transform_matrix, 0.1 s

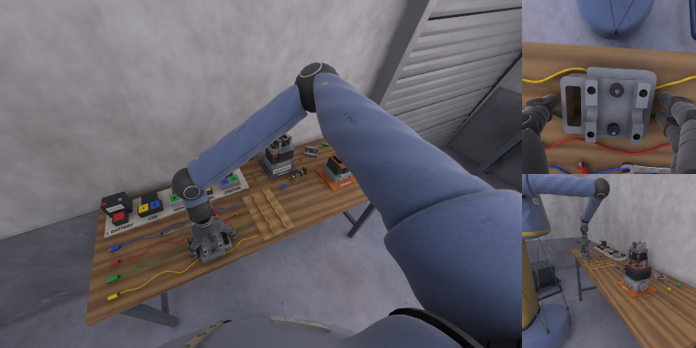R 472 164 29, -1 0 -100, -35 94 0, 145, tips 0 -84 177, 15 82 178, -15 83 178. Base. Head -4 47. Camera 136 -7 800, 67 -4 -74, -6 -100 0
matrix: -0.937 -0.349 -0.006 0.472 -0.349 0.937 0.002 0.164 0.005 0.004 -1.000 0.029; gripper: 0.145; thumb: 0.000 -0.084 0.177; index: 0.015 0.082 0.178; middle: -0.015 0.083 0.178
base: 0.000 0.000 0.000
head: -0.063 0.829

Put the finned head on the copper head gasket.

matrix: -0.937 -0.350 -0.006 0.471 -0.350 0.937 0.002 0.163 0.005 0.004 -1.000 0.027; index: 0.015 0.083 0.178
head: -0.060 0.828
